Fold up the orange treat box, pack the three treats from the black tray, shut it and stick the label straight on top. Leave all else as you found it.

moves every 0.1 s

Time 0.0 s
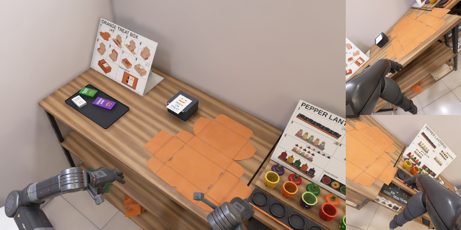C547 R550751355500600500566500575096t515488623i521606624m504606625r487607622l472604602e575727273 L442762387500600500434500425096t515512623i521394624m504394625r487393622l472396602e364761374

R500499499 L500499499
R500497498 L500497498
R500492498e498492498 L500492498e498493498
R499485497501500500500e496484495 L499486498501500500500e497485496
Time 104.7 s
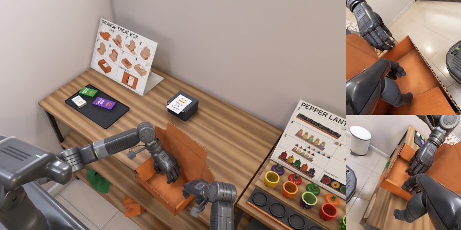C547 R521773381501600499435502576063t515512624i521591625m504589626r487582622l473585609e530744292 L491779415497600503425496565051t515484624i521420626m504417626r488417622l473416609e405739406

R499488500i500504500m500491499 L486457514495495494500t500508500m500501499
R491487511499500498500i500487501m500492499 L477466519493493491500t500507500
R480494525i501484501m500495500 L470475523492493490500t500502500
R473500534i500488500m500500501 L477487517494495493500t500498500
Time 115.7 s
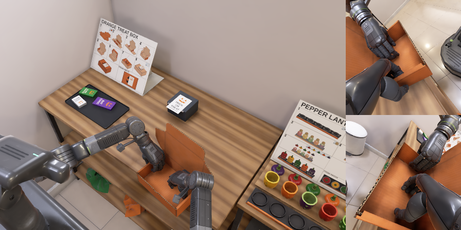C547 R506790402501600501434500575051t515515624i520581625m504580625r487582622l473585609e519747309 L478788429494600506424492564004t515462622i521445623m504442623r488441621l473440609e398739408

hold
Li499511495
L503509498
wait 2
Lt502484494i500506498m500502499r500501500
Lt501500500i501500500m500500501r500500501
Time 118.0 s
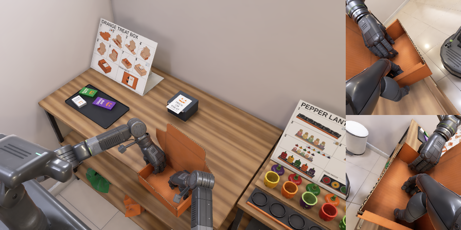C547 R507788400502600498434503575054t515513624i521582626m504582625r487582622l473585609e519747309 L479790428494600505424493565009t515463623i521440624m504439625r488439621l472439609e399740407

R497462497500503499500e504496500 L499497501499500498500i500506498m500505498r500502499
R494462496503507498500 Lt500492498m500505499r500503499l500502500
R493472494506512498500
R493481493507515499500 Li500505499
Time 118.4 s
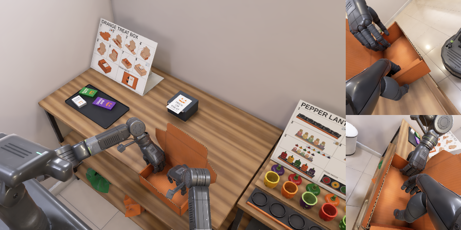C547 R505775399504600504445499583055t515512624i521582625m504581625r487582622l473585609e520747306 L478789429496600504424494565006t515462623i521441624m504441625r488440621l472441610e398740407

R492484494508515499500 Lt500491497i500506498m500505498l500502500
R489485496509516499500 Lt500490497
R485488497508516499500 Li499506498
R480491498508515498500 Lm501505498l501502499
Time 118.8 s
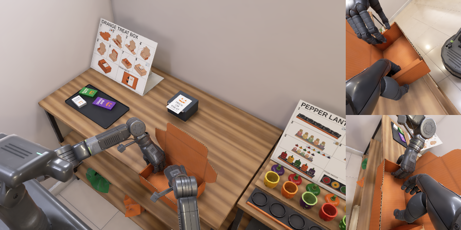C547 R500769398508599514466489593055t515512624i521582625m504581625r487582622l473585609e516752299 L478789429496600504424494565005t515462623i521442624m504441625r488441621l472442610e398740407

R477495499508515498500 Li499506498
R476498499509516498500 Li500507498
R476500500509516499500e475513491
R476500500508516499500e481509494 Lt499489496m500505498r500500501l500499500
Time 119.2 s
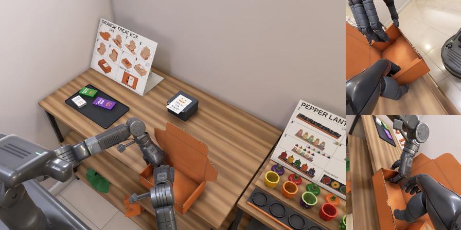C547 R490768398514596524488477597055t515512624i521582625m504581625r487582622l473585609e505759295 L478789429496600504424494565005t515462623i521442624m504442625r488441620l473443609e398740407

R476501501509516498500e480508496
R477501502509516498500e477508498
R476502504509515498500e476507502 Lr500501500
R478503507508515498500e472506504
